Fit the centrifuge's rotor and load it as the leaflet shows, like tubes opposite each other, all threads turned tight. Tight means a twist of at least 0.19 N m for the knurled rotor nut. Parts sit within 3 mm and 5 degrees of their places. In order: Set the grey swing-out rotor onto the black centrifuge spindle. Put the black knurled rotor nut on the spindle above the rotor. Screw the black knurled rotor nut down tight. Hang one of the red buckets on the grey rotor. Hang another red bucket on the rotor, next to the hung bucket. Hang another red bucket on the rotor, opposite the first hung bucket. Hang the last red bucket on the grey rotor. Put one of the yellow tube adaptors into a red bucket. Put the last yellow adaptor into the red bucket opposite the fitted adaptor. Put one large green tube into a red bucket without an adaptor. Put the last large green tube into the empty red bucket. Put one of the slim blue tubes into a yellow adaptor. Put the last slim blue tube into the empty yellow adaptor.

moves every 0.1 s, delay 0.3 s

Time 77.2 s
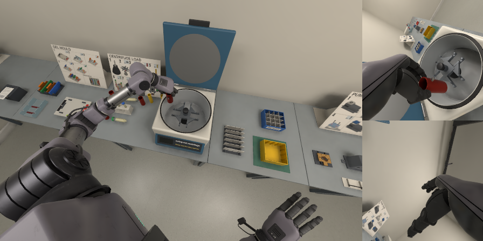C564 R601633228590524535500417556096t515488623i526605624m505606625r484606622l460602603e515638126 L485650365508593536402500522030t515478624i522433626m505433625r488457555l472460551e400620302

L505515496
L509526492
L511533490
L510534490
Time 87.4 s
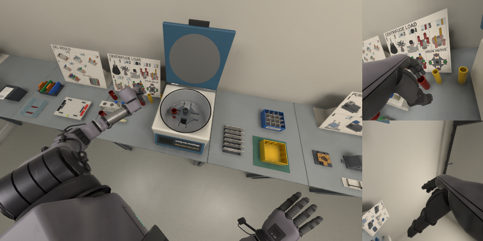C564 R601633228590524535500417556096t515488623i526605624m505606625r484606622l460602603e515638126 L433688384521597509541500409053t515487624i524419625m505419625r489460566l473462559e392627286

L484511506503481497500
L484510505503482497500
L484510505504482497500
L485510505504483498500
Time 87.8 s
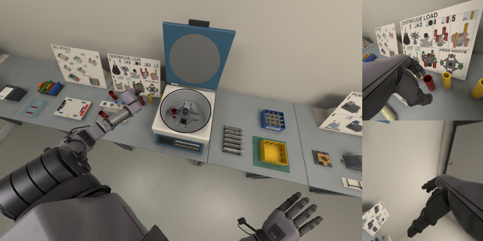C564 R601633228590524535500417556096t515488623i526605624m505606625r484606622l460602603e515638126 L425693387522595520567500426053t515487624i524419625m505419625r489460566l473462559e397631285

L488509504503486498500
L492506503502490499500
L494503502501493500500
hold
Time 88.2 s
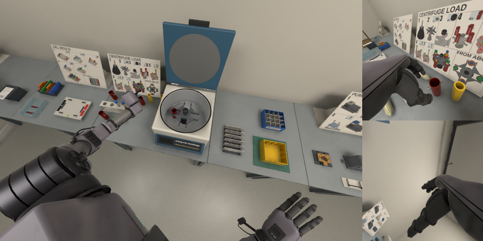C564 R601633228590524535500417556096t515488623i526605624m505606625r484606622l460602603e515638126 L419697390520593530583500444053t515487624i524419625m505419625r489460566l473462559e402634286

hold
hold
hold
hold
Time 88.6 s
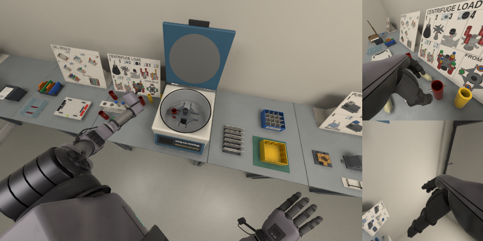C564 R601633228590524535500417556096t515488623i526605624m505606625r484606622l460602603e515638126 L417698391518593532586500449053t515487624i524419625m505419625r489460566l473462559e404634286

L502507505
L504515510500501499500
L507521514501502499500
L507523515t500498500i500502500m500501500
L506521513500501500500t500497500
L505515510500501500500t501490499i500505500m500505499r500500499l500500499
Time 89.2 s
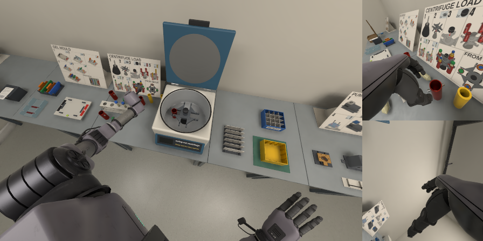C564 R601633228590524535500417556096t515488623i526605624m505606625r484606622l460602603e515638126 L419702393520593532586500449053t515487624i524419625m505419625r489460566l473462559e411636289

L502509506t500499500i500500501m500501500r500500501l500500501
L501503501i500500501m500501500r500500501l500500501
Li500499500
Lt500499500i500503499m500501500
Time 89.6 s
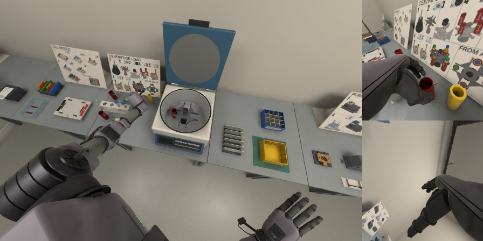C564 R601633228590524535500417556096t515488623i526605624m505606625r484606622l460602603e514638126 L421710399520593532585500447044t516481624i523423625m505422625r489460565l473462559e421637294

Lt500496500i499506499m500504500
Lt500495500m500504500
Lt500496500i500504500m500504500
Lt500497500i500504500m500504500
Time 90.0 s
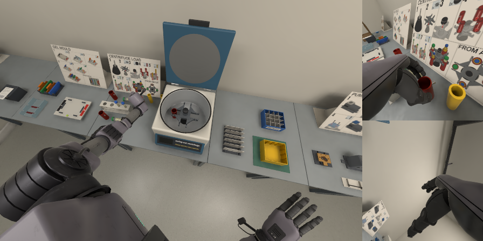C564 R601633228590524535500417556096t515488623i526605624m505606625r484606622l460602603e515638126 L421710399520593532585500447044t515483624i523424625m505423625r489460566l473462560e421637294

Lt500497500i500504500m500504500
Lt500501500i500504500m500504500
Li500499500m500504500
Lm500504500
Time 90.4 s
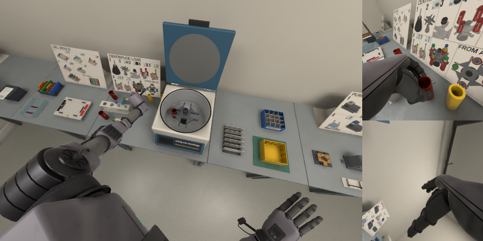C564 R601633228590524535500417556096t515488623i526605624m505606625r484606622l460602603e515638126 L421710399520593532585500447035t515479624i523429625m505429625r489460566l473462560e421637294

Lm500501500
Lt501485498i499507499m500505499r500500498l500500498
Lt502475494i499513497m500509496r500500497
Lt501481496i499509498m500508497r500500497l500500497
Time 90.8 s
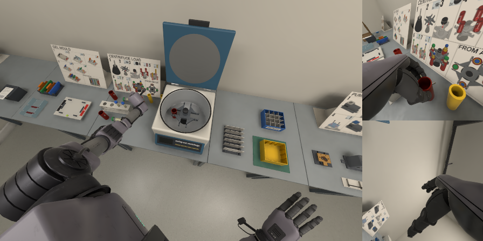C564 R601633228590524535500417556096t515488623i526605624m505606625r484606622l460602603e515638126 L421710399520593532585500447036t515481624i523428625m505432625r489460566l473462560e421637294

Lt501479494i499511497m500510496r500500497
Lt502475493i499513497m500512496r500500497l500500498
Lt502473492i499514496m500513495r500500497l500500498
Lr500500497l500500498
L500498500r500499497l500500498
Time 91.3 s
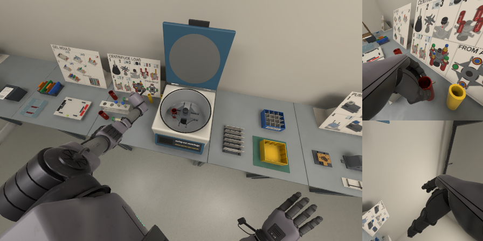C564 R601633228590524535500417556096t515488623i526605624m505606625r484606622l460602603e515638126 L421710399520593532585500447031t515478624i522431625m505432625r489460562l473462557e421637294

L500491500r500499497l500499498
L501482500
L506470499500503500500r500499498l500499498
L513460497500505500500t504471491i499514496m500513495l500499498
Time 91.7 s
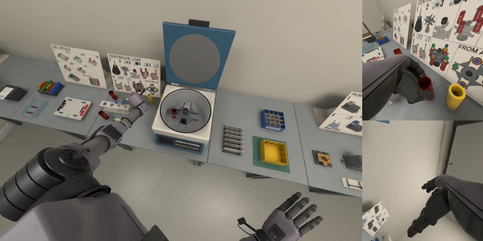C564 R601633228590524535500417556096t515488623i526605624m505606625r484606622l460602603e515638126 L421710398520593532585500447031t514477624i522431625m505432625r488459558l473462554e420637293

L519454496500508500500t504468489i499516496m500515494r500499499
L525454495500510500500t505464486i499518494m500517492l500499499
L530456493499512500500t505463485i498519494m500518492r500499500
L533458492499513500500
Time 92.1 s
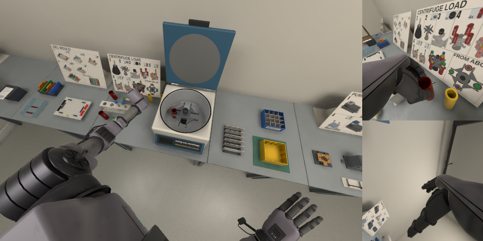C564 R601633228590524535500417556096t515488623i526605624m505606625r484606622l460602603e515638126 L425696397521593531582500443031t514477624i522431625m505432625r488458556l472461552e409635291

L536460492500514500500
L538461492500515499500
L540463492500515499500
L540465492500515500500
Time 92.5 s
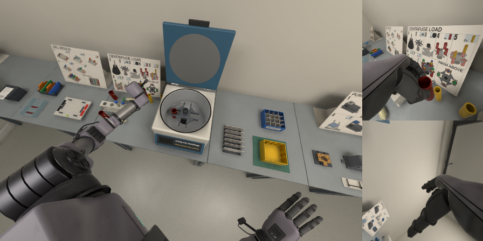C564 R601633228590524535500417556096t515488623i526605624m505606625r484606622l460602603e515638126 L436679395525593527573500431030t515477624i522431625m505432625r488457556l472460551e404632291

L542465490499516500500
L542469490499516500500
L544474491500517500500
L546482490500518499500
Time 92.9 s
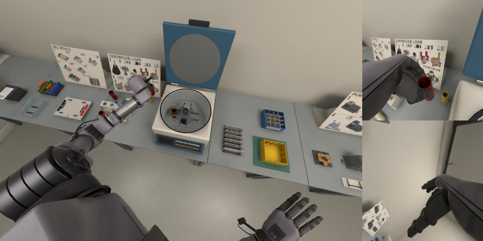C564 R601633228590524535500417556096t515488623i526605624m505606625r484606622l460602603e515638126 L455662390531593520554501416030t515477624i522431625m505432625r488457556l472460551e406631293

L548490489500519499500
L549498489500519500500
L549507489500519500500
L548514489500518500500
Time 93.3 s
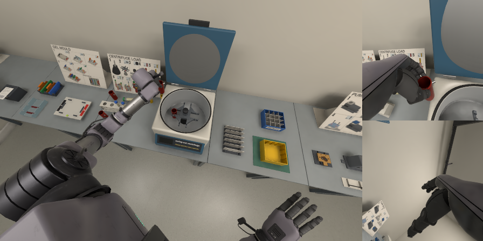C564 R601633228591524535500417556096t515488623i526605624m505606625r484606622l460602603e514638126 L472653386535593513534500406030t515477624i522431625m505432625r488457556l472460551e414634295

L547522489500518500500
L545526490500517499500
L541527491500516499500
L536526492500514500500
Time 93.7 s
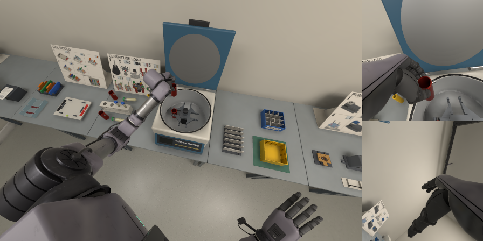C564 R601633228591524535501417556096t515488623i526605624m505606625r484606622l460602603e514638126 L495656380537593501503500400030t515477624i522431625m505432625r488457556l472460551e436642291

L524524494500509500500
L511520497500504500500
L502512499
hold
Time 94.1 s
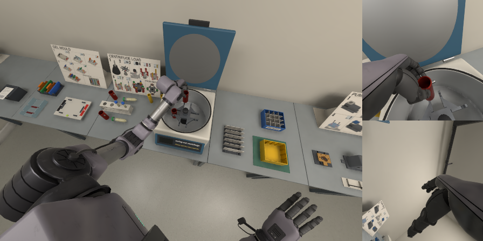C564 R601633228591524535501417556096t515488623i526605624m505606625r484606622l460602603e514638126 L511666376536593493482500402030t515477624i522431625m505432625r488457556l472460551e447643288

hold
hold
hold
L500500501
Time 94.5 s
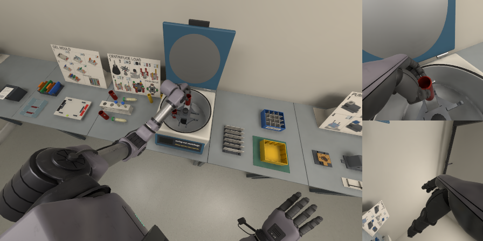C564 R601633228590524535500417556096t515488623i526605624m505606625r484606622l460602603e515638126 L514672375536593492479500402030t515477624i522431625m505432625r488457556l472460551e449643287

L500502501501500499500
L500503501
L499504500
L500503501
L500503501501500500500
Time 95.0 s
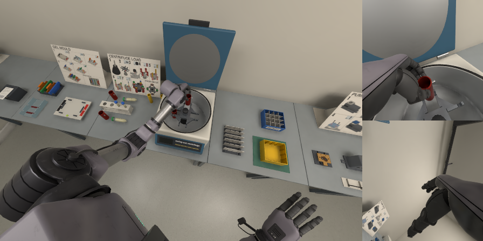C564 R601633228590524535500417556096t515488623i526605624m505606625r484606622l460602603e515638126 L514673376537593493479501402030t515477624i522431625m505432625r488457556l472460551e449644287

L500504501
L500505500
L500505500
L500505500
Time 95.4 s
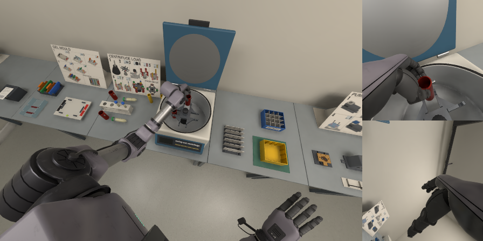C564 R601633228590524535500417556096t515488623i526605624m505606625r484606622l460602603e515638126 L514675376537593493479501402030t515477624i522431625m505432625r488457556l472460551e448644286

L500504500
L500502500
hold
hold
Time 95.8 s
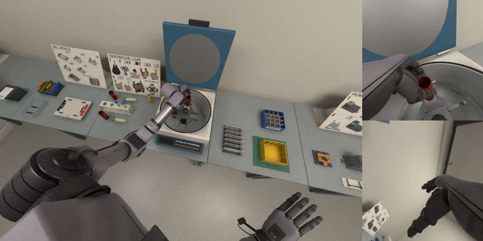C564 R601633228590524535500417556096t515488623i526605624m505606625r484606622l460602603e515638126 L514677376537593493479501402030t515477624i522431625m505432625r488457556l472460551e449644286

hold
L500505501
L500512501500501500500
L500518500
L499521500
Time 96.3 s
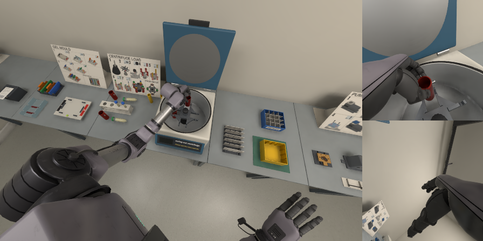C564 R601633228590524535500417556096t515488623i526605624m505606625r484606622l460602603e515638126 L514677376537593493479502402030t515477624i522431625m505432625r488457556l472460551e449644286

L499522500
L500522500
L500519500
L500516500
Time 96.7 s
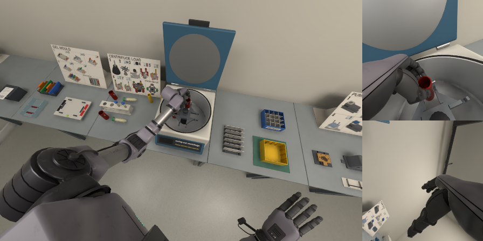C564 R601633228590524535500417556096t515488623i526605624m505606625r484606622l460602603e515638126 L514686376537593493478501403030t515477624i522431625m505432625r488457556l472460551e449644285

L500511500
L500508500
L500505500
hold
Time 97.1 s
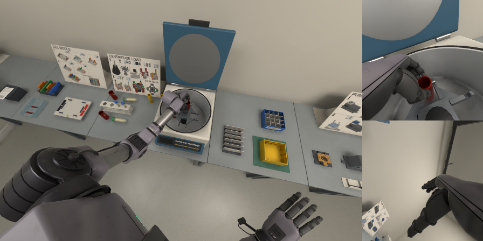C564 R601633228590524535500417556096t515488623i526605624m505606625r484606622l460602603e515638126 L514693376537593493478501403030t515477624i522431625m505432625r488457556l472460551e450644285

L500502500t507463485
hold
L500500500500500500500
hold
L501500500
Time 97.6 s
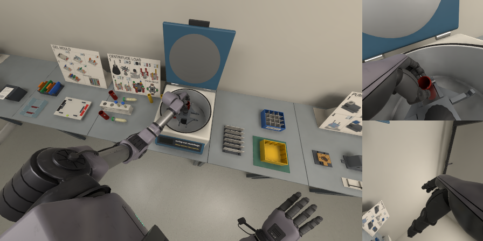C564 R601633228590524535500417556096t515488623i526605624m505606625r484606622l460602603e515638126 L513694376537593493477502403030t515477624i522431625m505432625r488457556l472460551e450645284

hold
L500500500500500500500
hold
hold
hold
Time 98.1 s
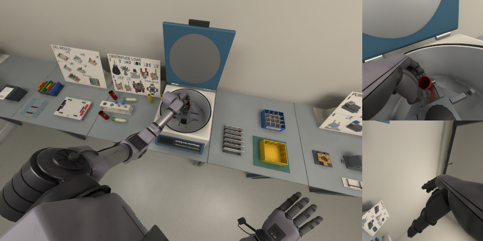C564 R601633228590524535500417556096t515488623i526605624m505606625r484606622l460602603e515638126 L514694376537593493477502403030t515477624i522431625m505432625r488457556l472460551e450645284

L500500500500500500500
hold
hold
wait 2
Lt504468489i499517495m500515494
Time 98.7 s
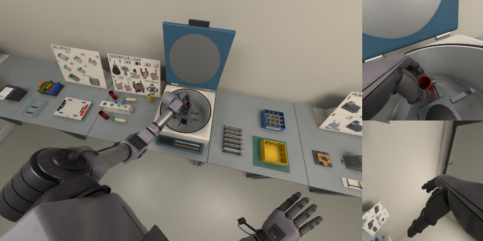C564 R601633228590524535500417556096t515488623i526605624m505606625r484606622l460602603e515638126 L513694376537592493476502403030t515477624i522431625m505432625r488457556l472460551e450645284

Lt502486497i499507498m500507498
Lt500501500i500499500m500500501
Lm500499500
Li500499500
Lt500500499m500499499
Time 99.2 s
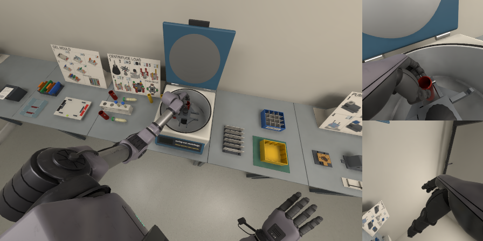C564 R601633228590524535500417556096t515488623i526605624m505606625r484606622l460602603e515638126 L513694376537592493477502403032t515478624i523430625m505432625r488457556l472460551e450645284

Lt500501500i500498500m500498500
Lt500505500i501494500m500494500r500501502l500501502
L500500500r500501505l500501504
Lt500502500i500497500r500501505l500501504
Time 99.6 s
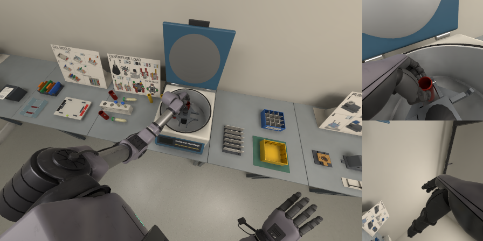C564 R601633228590524535500417556096t515488623i526605624m505606625r484606622l460602603e515638126 L513694376537592493477502403036t515480624i523428625m505430625r488457556l472460551e450645284

Lr500501506l500501505
Lt500499500i500501500r500501505l500501504
Lr500501504l500501503
Lr500501502
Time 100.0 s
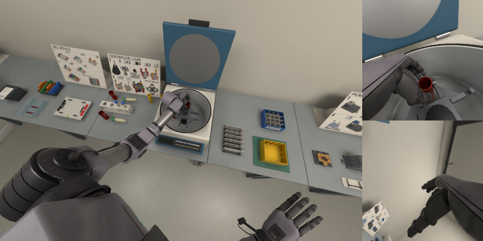C564 R601633228590524535500417556096t515488623i526605624m505606625r484606622l460602603e515638126 L513694376537592493477502403044t515483624i523423625m505424625r488459562l473462556e450645284

Ll500500501
Lt500501500i500499500m500498500
L500494500500499500500
L499486500i500498500
L496474502500500502500t500504500i500496500m500496500
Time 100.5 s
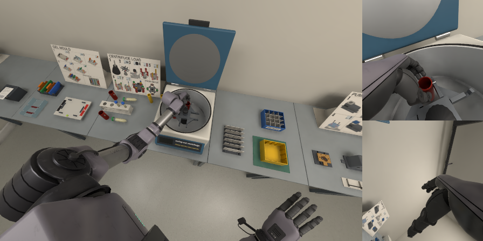C564 R601633228590524535500417556096t515488623i526605624m505606625r484606622l460602603e515638126 L513694376537592493477502403044t515483624i523424625m505424625r489460566l473462559e450645284

L490464504500502505500
L481459508502504508500
L472461511503505511500
L465471513503507514500
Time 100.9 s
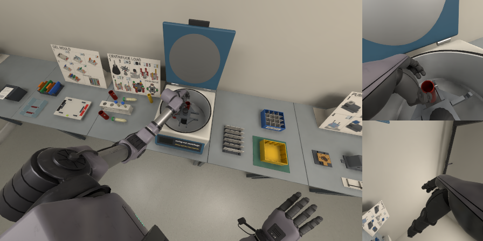C564 R601633228590524535500417556096t515488623i526605624m505606625r484606622l460602603e515638126 L511684377534594493477501403051t515486624i523420625m505420625r489460566l473462559e448644286

L461481514504508516500
L459491515505508516500
L458497514506508516500
L458500514507508516500
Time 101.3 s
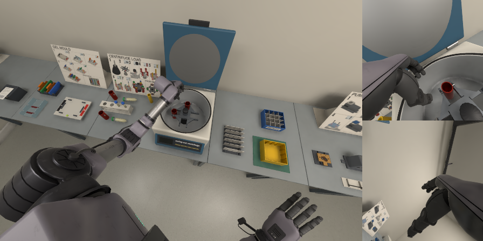C564 R601633228590524535500417556096t515488623i526605624m505606625r484606622l460602603e515638126 L499672381518598495469501405053t515487624i524420625m505419625r489460566l473462559e442642291

L458500514507508516500
L459503514507508516500
L460507514508507515500
L461519513508507514500
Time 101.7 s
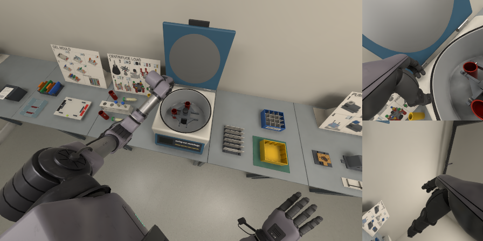C564 R601633228590524535500417556096t515488623i526605624m505606625r484606622l460602603e515638126 L477670389491599505456501410053t515487624i524420625m505419625r489460566l473462559e430638296

L462532512508507513500
L466538510508507512500
L468539509508506511500
L473534508507505509500
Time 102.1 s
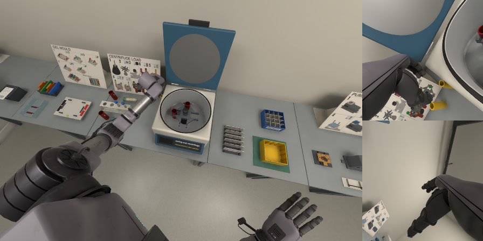C564 R601633228590524535500417556096t515488623i526605624m505606625r484606622l460602603e515638126 L460678395472594518446501416053t515487624i524420625m505419625r489460566l473462559e422637295

L480526506505504507500
L489515504503502504500
hold
hold
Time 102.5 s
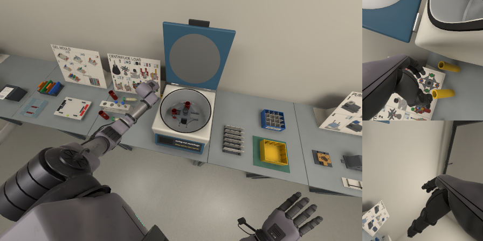C564 R601633228590524535500417556096t515488623i526605624m505606625r484606622l460602603e515638126 L449690399462588529440500420053t515487624i524420625m505419625r489460566l473462559e420638292

L501500499500500500500
hold
L500500500 B500506506
B501519517
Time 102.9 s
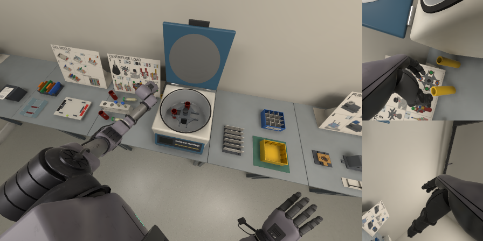C564 R601633228590524535500417556096t515488623i526605624m505606625r484606622l460602603e515638126 L447693399460587531439500421053t515487624i524420625m505419625r489460566l473462559e421638292

B502534530
B502547541
B502556549
B501559552
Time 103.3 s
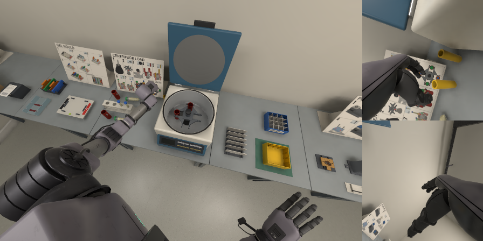C565 R599634230590524537499417556096t515488623i526605624m505606625r484606622l460602603e514639126 L442694398460587530441500419053t515487624i524420625m505419625r489460566l473462559e417639290

B501556549
B501548542
B502537533
B501522520
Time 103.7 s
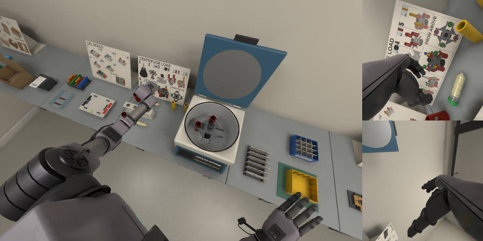C564 R588632239589524538499417556096t515488623i526605624m505606625r484606622l460602603e505637134 L429691406460587530442501419053t515487624i524420625m505419625r489460566l473462559e407637297

B500508508
hold
hold
L500500500
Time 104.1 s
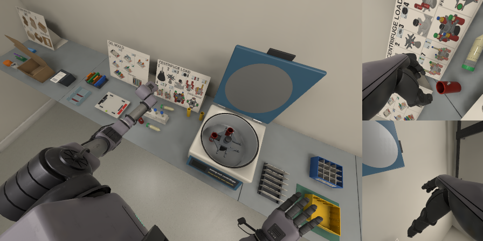C565 R599635231590524535500417556096t515488623i526605624m505606625r484606622l460602603e513640128 L444694401461587531440501420053t515487624i524420625m505419625r489460566l473462559e419640293

hold
hold
hold
hold
